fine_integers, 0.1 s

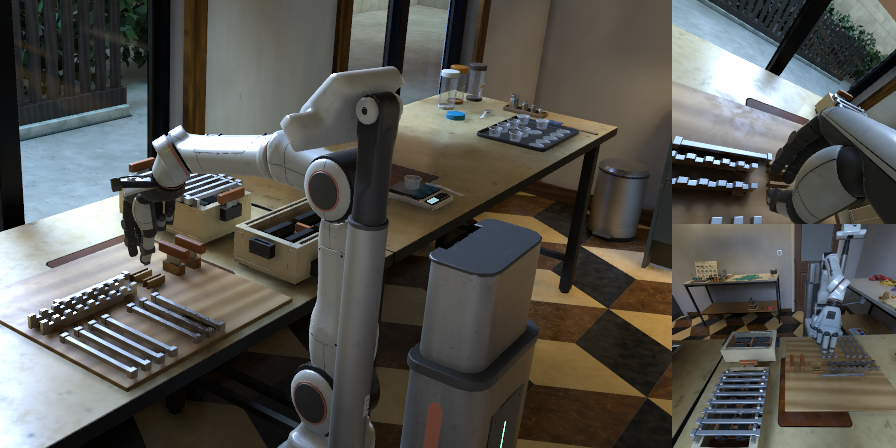R 617 -113 114, 4 -1 -100, 90 -44 4, 17, tips 22 46 177, 34 86 178, 9 84 178, -14 57 94, -30 55 85. Base. Camera -575 1062 867, 49 -79 -38, -83 -55 8
61694,-11252,11360,26420,16426,388,1742,2152,4610,17695,3368,8551,17840,876,8413,17823,-1398,5702,9388,-3031,5544,8471,0,0,0

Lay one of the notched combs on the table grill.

63686,-6793,10530,24981,18405,635,1343,2152,4827,17647,3366,8398,17835,876,8328,17723,-1403,5707,9380,-2989,5496,8401,-5,-17,0
